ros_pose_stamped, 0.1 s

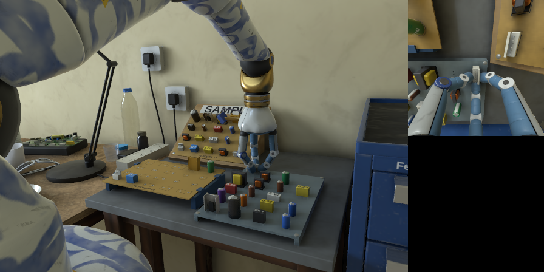R 663 1 16, 1 1 -100, 87 -49 0, 8, tips 0 -14 146, 11 7 147, -8 5 146. Base. Camera -13 -245 277, 84 49 -24, 49 -87 -5
pose: {position: {x: 0.6631, y: 0.0009, z: 0.0156}, orientation: {x: -0.864, y: -0.504, z: -0.005, w: 0.002}}
gripper: {position: 0.0083}
thumb: {thumb_x: 0.0000, thumb_y: -0.0137, thumb_z: 0.1465}
index: {index_x: 0.0110, index_y: 0.0073, index_z: 0.1466}
middle: {middle_x: -0.0084, middle_y: 0.0047, middle_z: 0.1460}
base: {forward: 0.0000, left: 0.0000, turn_left: 0.000}

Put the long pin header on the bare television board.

pose: {position: {x: 0.6632, y: 0.0010, z: 0.0183}, orientation: {x: -0.864, y: -0.504, z: -0.005, w: 0.001}}
gripper: {position: 0.0000}
thumb: {thumb_x: 0.0000, thumb_y: -0.0081, thumb_z: 0.1442}
index: {index_x: 0.0034, index_y: 0.0021, index_z: 0.1428}
middle: {middle_x: -0.0024, middle_y: 0.0017, middle_z: 0.1428}
base: {forward: 0.0001, left: 0.0000, turn_left: 0.000}
